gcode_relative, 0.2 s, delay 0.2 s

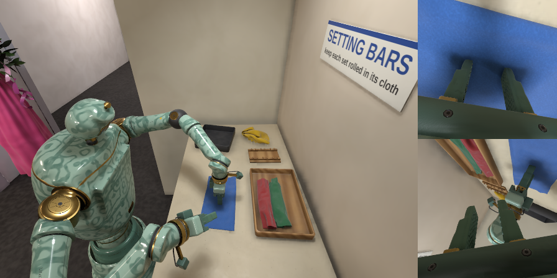R 561 -206 195, 57 67 -47, -76 21 -62, 29. L 592 18 15, -1 0 -100, -8 -100 0, 41. Base. Camera 614 -609 786, -7 82 -57, 100 5 -5

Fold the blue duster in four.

T2 G91 G1 X-0.7 Y-0.2 Z-1.7 A0.0 B0.1 C0.0 S40.9
